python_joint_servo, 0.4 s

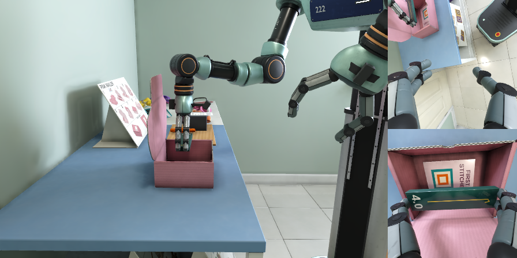R joints 18 -4 81 -4 -99 -62, 519 -208 112, 0 0 -100, 47 89 0, 126, tips 0 -86 138, 12 86 140, -12 86 140. L joints 0 34 117 64 -93 -24, 435 234 255, 16 -51 -85, -66 59 -47, 79, tips 0 48 145, 12 -48 146, -12 -48 146. Torso joints 852. Base. Camera 866 616 373, -41 -88 -24, -91 42 0
right.servo_j([0.322, -0.073, 1.406, -0.072, -1.723, -1.075])
right.gripper.move(0.126)
right.move_thumb(0.000, -0.086, 0.138)
right.move_index(0.012, 0.086, 0.140)
right.move_middle(-0.012, 0.086, 0.140)
left.servo_j([0.006, 0.599, 2.045, 1.116, -1.623, -0.412])
left.gripper.move(0.079)
left.move_thumb(0.000, 0.048, 0.145)
left.move_index(0.012, -0.048, 0.146)
left.move_middle(-0.012, -0.048, 0.146)
torso.move(0.852)
base.move(0.000, 0.000, 0.000)

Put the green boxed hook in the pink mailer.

right.servo_j([0.319, -0.067, 1.408, -0.065, -1.720, -1.074])
right.move_thumb(0.000, -0.074, 0.144)
right.move_index(0.012, 0.076, 0.144)
right.move_middle(-0.012, 0.076, 0.144)
left.servo_j([0.006, 0.598, 2.045, 1.115, -1.624, -0.412])
left.move_thumb(0.000, 0.049, 0.145)
left.move_index(0.012, -0.048, 0.147)
base.move(0.000, 0.000, 0.001)
